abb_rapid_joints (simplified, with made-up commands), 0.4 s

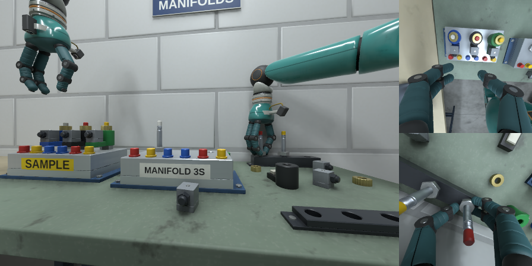R joints 118 49 -74 67 96 -95 -77, 629 -145 48, 0 1 -100, -51 86 1, 21, tips 0 -20 145, 12 18 147, -12 18 147. L joints 135 97 -78 93 -69 112 -60, 463 397 217, 1 -1 -100, 0 -100 1, 44, tips 0 32 146, 12 -30 147, -12 -30 147. Torso joints 370. Base. Head 6 0. Camera 183 9 105, 99 10 0, 10 -99 0
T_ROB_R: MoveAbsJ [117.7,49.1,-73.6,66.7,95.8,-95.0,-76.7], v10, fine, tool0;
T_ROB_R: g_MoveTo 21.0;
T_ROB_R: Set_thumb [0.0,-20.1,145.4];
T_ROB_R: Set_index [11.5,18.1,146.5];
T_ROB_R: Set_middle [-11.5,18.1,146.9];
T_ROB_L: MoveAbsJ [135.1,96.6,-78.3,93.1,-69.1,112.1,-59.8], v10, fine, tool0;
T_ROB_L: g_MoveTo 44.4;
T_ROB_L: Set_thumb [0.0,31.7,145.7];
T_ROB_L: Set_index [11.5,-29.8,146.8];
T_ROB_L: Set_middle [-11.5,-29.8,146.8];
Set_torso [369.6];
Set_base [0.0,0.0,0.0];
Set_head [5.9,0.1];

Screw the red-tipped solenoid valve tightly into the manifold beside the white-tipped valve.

T_ROB_R: MoveAbsJ [119.9,49.0,-72.5,65.2,96.4,-97.7,-77.3], v80, fine, tool0;
T_ROB_R: g_MoveTo 6.5;
T_ROB_R: Set_thumb [0.0,-10.5,142.9];
T_ROB_R: Set_index [11.5,13.1,144.8];
T_ROB_R: Set_middle [-11.5,10.2,144.9];
T_ROB_L: g_MoveTo 44.8;
T_ROB_L: Set_thumb [0.0,32.0,146.0];
T_ROB_L: Set_index [11.5,-30.2,146.9];
T_ROB_L: Set_middle [-11.5,-30.2,146.9];
Set_base [0.1,0.0,0.0];
Set_head [5.9,0.0];
